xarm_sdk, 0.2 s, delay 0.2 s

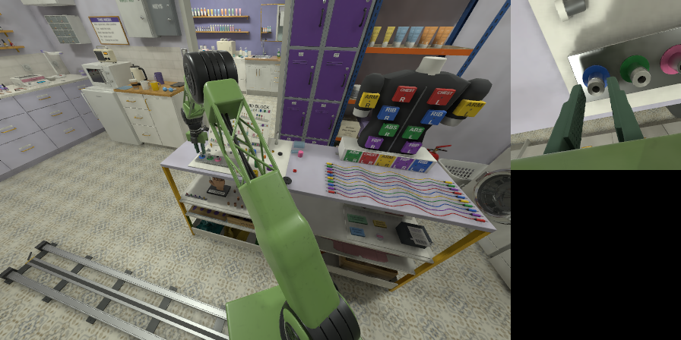R 949 258 903, 0 0 -100, -52 -86 0, 29. Base. Head -16 40. Camera 22 172 1495, 74 -21 -64, -27 -96 0
arm.set_servo_cartesian([948.7, 257.5, 903.2, -180.0, -0.1, -31.1])
arm.set_gripper_position(238)
base.move(0.0, 0.0, 0.0)
head.move(-15.6, 39.9)

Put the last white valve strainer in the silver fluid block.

arm.set_servo_cartesian([957.6, 250.6, 927.1, -179.9, -0.4, -22.4])
arm.set_gripper_position(213)
base.move(0.0, 0.1, 0.0)
head.move(-15.7, 39.9)
